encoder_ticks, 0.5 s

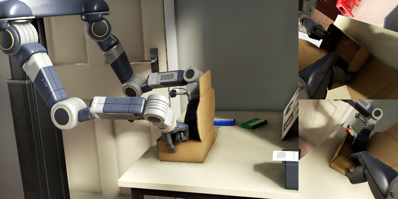R joints -6 39 -3 52 50 -90 -92, 517 -6 43, 1 19 -98, -16 97 19, 9, tips 17 49 118, 26 77 125, 7 69 124, -10 42 53, -22 42 51. L joints 48 30 -51 77 51 -81 -90, 503 221 21, 25 16 -95, -6 99 14, 0, tips 18 -38 124, 20 -53 126, 3 -47 122, -10 -40 66, -22 -39 60. Torso joints 588. Base. Camera 1125 -1115 498, -52 83 -21, 85 51 -7
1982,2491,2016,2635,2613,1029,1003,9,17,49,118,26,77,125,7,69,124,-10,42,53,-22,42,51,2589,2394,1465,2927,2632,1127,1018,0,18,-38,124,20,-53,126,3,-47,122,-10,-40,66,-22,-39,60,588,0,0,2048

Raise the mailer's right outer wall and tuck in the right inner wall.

1961,2517,2007,2568,2611,1045,997,18,15,27,124,24,66,125,6,65,125,-10,40,64,-21,39,59,2582,2393,1463,2904,2633,1137,1010,0,18,-55,118,21,-56,128,4,-44,120,-10,-40,67,-21,-39,60,586,0,0,2048
